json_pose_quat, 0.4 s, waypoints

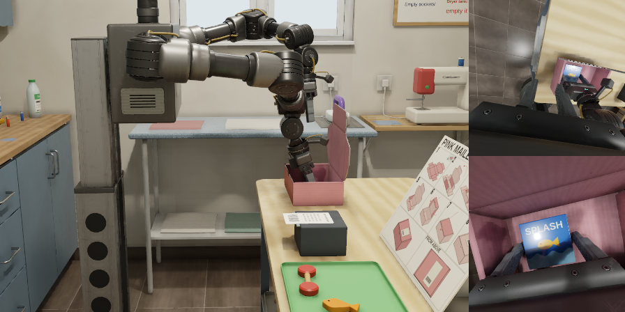R 555 33 860, 34 -1 -94, -1 -100 0, 98. L 573 204 1051, 9 -21 -97, -3 -98 21, 35. Base. Camera 229 -1747 1385, 4 97 -23, 100 -4 -1
{"right": {"position": [0.555, 0.033, 0.860], "rotation": [0.002, 0.985, -0.006, 0.174], "gripper": 0.098}, "left": {"position": [0.573, 0.204, 1.051], "rotation": [0.106, 0.993, -0.010, 0.044], "gripper": 0.035}, "base": [0.000, 0.000, 0.000]}

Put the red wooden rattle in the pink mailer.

{"right": {"position": [0.530, 0.014, 0.949], "rotation": [0.002, 0.985, -0.007, 0.174]}, "left": {"position": [0.574, 0.204, 1.051]}}
